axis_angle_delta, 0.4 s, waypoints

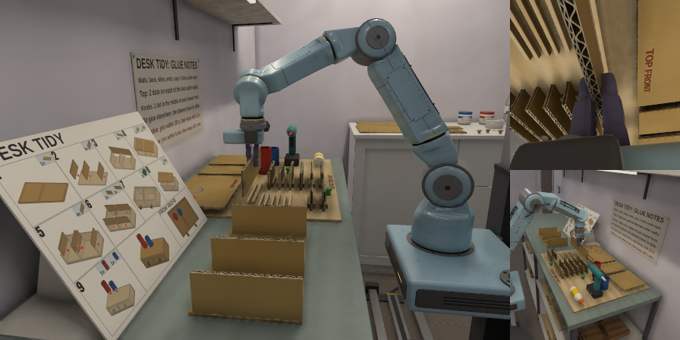R 563 45 969, 0 0 -100, 100 3 0, 6. Base. Camera 381 976 1205, 18 -95 -26, -98 -18 -3

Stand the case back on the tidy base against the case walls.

position: 0.4 15.9 3.8; rotation: 0.14 0.92 0.38 0.2; gripper: 0.0
base: 0.0 0.0 0.0
